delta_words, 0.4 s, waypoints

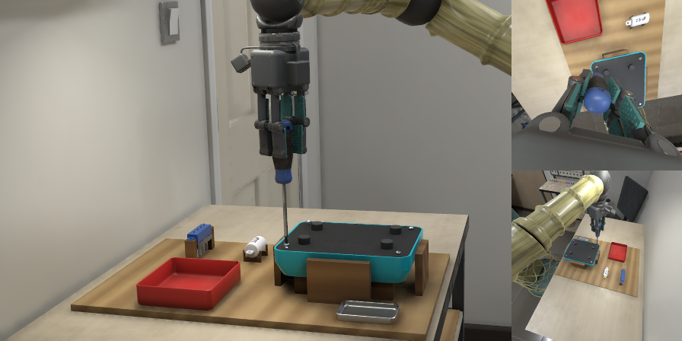R 33 227 1294, 0 100 0, 73 0 68, 31. Base. Camera 1339, -1 20 98, 100 4 0

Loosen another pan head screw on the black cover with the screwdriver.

R down 2 ccw 50 close 31 B500500500
